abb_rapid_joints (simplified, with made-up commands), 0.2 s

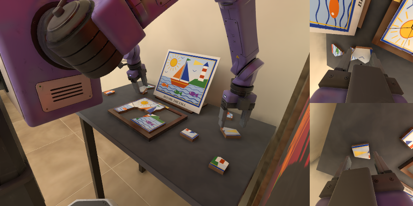R joints 132 17 -10 95 4 -41 134, 506 -390 846, 0 0 -100, -69 72 0, 69. L joints 117 22 45 110 -83 -56 19, 505 97 854, 32 1 -95, -94 -12 -32, 57. Torso joints 731. Base. Camera -75 -531 1179, 66 60 -44, 68 -73 2
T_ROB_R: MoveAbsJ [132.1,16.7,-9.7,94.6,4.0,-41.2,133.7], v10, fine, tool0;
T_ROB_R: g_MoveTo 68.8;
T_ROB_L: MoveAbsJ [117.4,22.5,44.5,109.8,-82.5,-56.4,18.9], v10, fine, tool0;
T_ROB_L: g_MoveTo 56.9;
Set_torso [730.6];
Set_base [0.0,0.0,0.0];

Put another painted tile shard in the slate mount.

T_ROB_L: MoveAbsJ [116.4,21.8,47.7,109.6,-78.7,-56.2,6.4], v100, fine, tool0;
T_ROB_L: g_MoveTo 50.1;
Set_base [0.2,0.0,0.0];
